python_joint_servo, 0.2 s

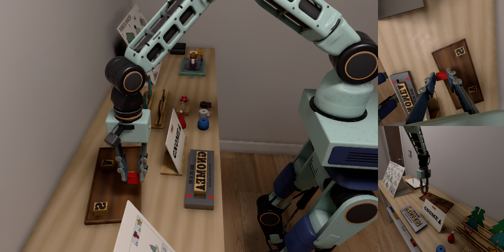R joints 5 54 35 85 -36 52 -51, 574 173 913, 1 0 -100, 100 4 1, 33. Torso joints 418. Base. Camera 406 771 1489, 4 -82 -57, -100 -6 3
arm.servo_j([0.084, 0.934, 0.611, 1.492, -0.633, 0.909, -0.886])
arm.gripper.move(0.033)
torso.move(0.418)
base.move(0.000, 0.000, 0.000)

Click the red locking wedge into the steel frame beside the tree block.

arm.servo_j([0.106, 0.818, 0.605, 1.733, -0.628, 0.792, -0.791])
arm.gripper.move(0.000)
